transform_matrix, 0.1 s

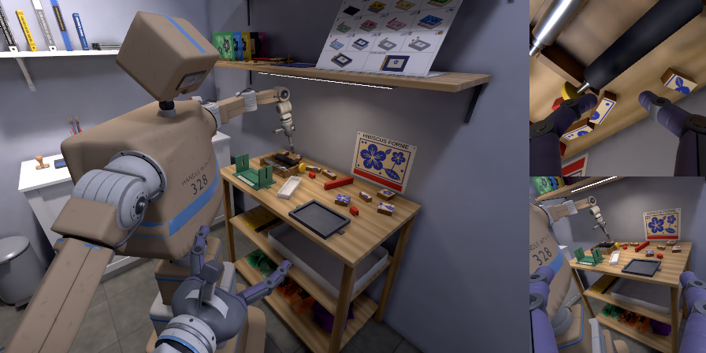R 263 -319 336, 20 98 -7, 95 -21 -24, 126, tips 0 -74 146, 0 74 147. L 353 694 116, 24 2 -97, -8 100 0, 42, tips 0 30 146, 0 -29 147. Base. Camera 331 -625 634, -9 88 -46, 100 10 -1
right matrix: 0.254 0.946 0.204 0.263 0.017 -0.215 0.977 -0.319 0.967 -0.244 -0.070 0.336; gripper: 0.126; thumb: 0.000 -0.074 0.146; index: 0.000 0.074 0.147
left matrix: -0.967 -0.083 0.239 0.353 -0.081 0.997 0.019 0.694 -0.240 -0.001 -0.971 0.116; gripper: 0.042; thumb: 0.000 0.030 0.146; index: 0.000 -0.029 0.147
base: 0.000 0.000 0.000

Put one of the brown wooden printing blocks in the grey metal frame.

right matrix: 0.253 0.946 0.204 0.263 0.016 -0.215 0.977 -0.319 0.967 -0.244 -0.070 0.336
left matrix: -0.968 -0.081 0.239 0.353 -0.079 0.997 0.020 0.694 -0.240 0.000 -0.971 0.116; index: 0.000 -0.030 0.147
base: 0.000 0.000 -0.003
